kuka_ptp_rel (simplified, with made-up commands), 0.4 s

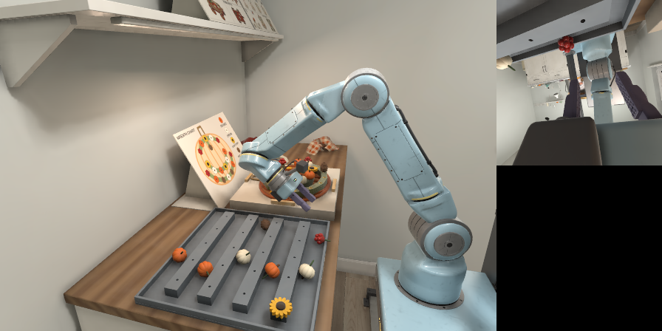R joints -10 26 -11 105 -35 124 -41, 392 31 965, -76 8 -64, -11 -99 1, 49. Torso joints 408. Base. Camera 291 802 1363, 30 -89 -34, -95 -31 -4

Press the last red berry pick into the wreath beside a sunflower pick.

PTP_REL {A1 -1.59, A2 7.24, A3 2.13, A4 0.67, A5 3.08, A6 0.46, A7 0.71}
